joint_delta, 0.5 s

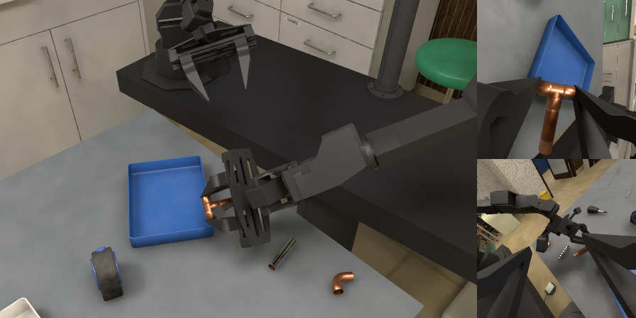R joints 55 -8 121 59 2 135, 330 -71 246, 50 77 -41, 75 -61 -24, 61. L joints 44 35 80 52 36 165, 432 -21 88, 9 -73 -67, -43 -64 64, 38. Camera 815 356 663, -58 -48 -66, -64 77 0

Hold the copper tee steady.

R532525487771388427493 L519491530650453498490
